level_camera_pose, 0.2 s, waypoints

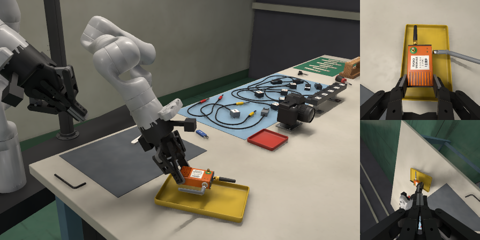R -194 261 625, 69 72 5, -72 68 14, 0. L 13 463 741, 49 86 -13, -27 1 -96, 49. Camera 520, 1 41 91, 100 -2 0
R451565406569572505428568514000 L503616435549586487473501404049

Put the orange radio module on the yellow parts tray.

R451565406569572505428568514040 L504621434549586487473500404040
